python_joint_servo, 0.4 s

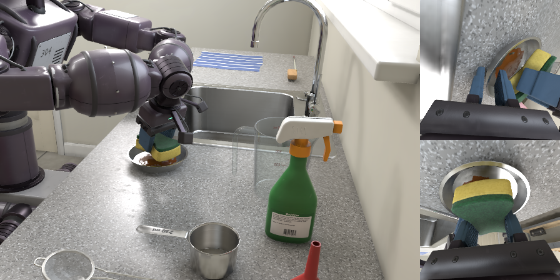R joints 84 81 -56 97 -69 95 73, 645 -332 966, -28 21 -94, -59 -81 -1, 44. L joints 106 17 -71 79 -101 56 -86, 641 -264 935, 9 -57 -82, 15 -80 58, 21. Torso joints 139. Camera 888 -1165 1362, -13 90 -41, 99 16 4
right.servo_j([1.469, 1.410, -0.979, 1.690, -1.210, 1.655, 1.275])
right.gripper.move(0.044)
left.servo_j([1.849, 0.297, -1.241, 1.371, -1.771, 0.979, -1.505])
left.gripper.move(0.021)
torso.move(0.139)

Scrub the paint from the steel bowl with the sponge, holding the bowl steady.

right.gripper.move(0.042)
left.gripper.move(0.013)
